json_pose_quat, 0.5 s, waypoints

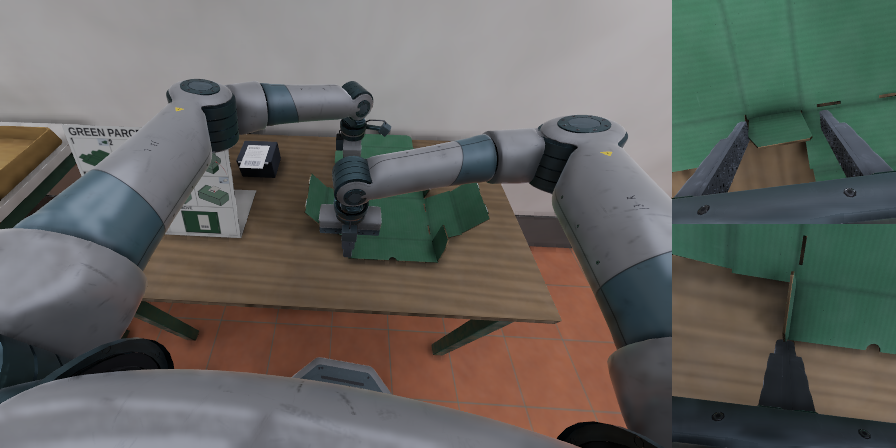R 455 34 57, 1 0 -100, 10 -100 0, 0. L 723 61 56, 0 0 -100, -100 -10 0, 87. Base. Head 9 54. Camera 125 12 641, 57 9 -81, 16 -99 0
{"right": {"position": [0.455, 0.034, 0.057], "rotation": [0.001, -0.999, -0.049, -0.006], "gripper": 0.000}, "left": {"position": [0.723, 0.061, 0.056], "rotation": [0.001, -0.741, 0.672, -0.002], "gripper": 0.087}, "base": [0.000, 0.000, 0.000], "head": [0.158, 0.949]}

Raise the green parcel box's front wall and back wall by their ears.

{"right": {"position": [0.488, 0.036, 0.082], "rotation": [0.008, -0.992, -0.045, -0.120]}, "left": {"position": [0.695, 0.058, 0.081], "rotation": [-0.002, -0.741, 0.672, 0.001], "gripper": 0.086}, "head": [0.157, 0.949]}
